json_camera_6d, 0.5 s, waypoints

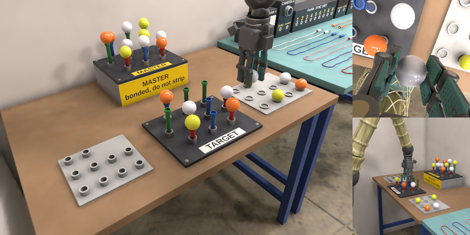R 224 -126 820, 4 82 57, 82 -35 44, 40. Camera 514, -4 -83 -56
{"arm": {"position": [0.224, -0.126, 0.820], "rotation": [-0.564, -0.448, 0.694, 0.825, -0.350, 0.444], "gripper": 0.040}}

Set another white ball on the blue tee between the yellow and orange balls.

{"arm": {"position": [0.126, -0.075, 0.768], "rotation": [-0.564, -0.448, 0.694, 0.825, -0.342, 0.450], "gripper": 0.032}}
